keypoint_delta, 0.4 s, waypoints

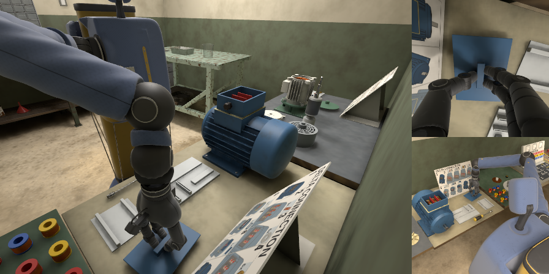R -98 495 312, -1 100 1, -84 -1 55, 10, tips 0 -17 176, 15 15 178, -15 15 178. Camera 534, 1 51 86, 100 -2 0

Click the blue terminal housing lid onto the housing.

R528346530491500504507500495t500526487i500478490m500478490
